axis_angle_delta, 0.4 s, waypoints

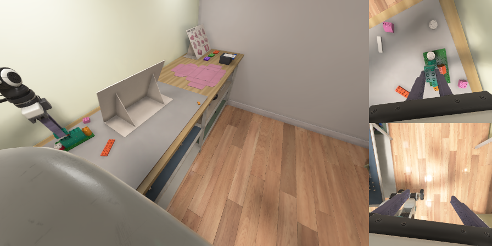R 330 -361 307, 0 0 -100, -16 -99 0, 128. L 189 722 111, 1 -1 -100, 27 96 0, 30. Base. Head 30 46. Camera 140 40 564, 60 35 -72, 50 -87 0

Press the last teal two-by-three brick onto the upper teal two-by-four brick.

right position: 0.0 0.0 0.0
left position: -0.3 1.2 -0.6; rotation: 0.24 0.13 0.96 2.4; gripper: 0.0
base: 0.0 0.0 0.0
head: -0.1 0.0
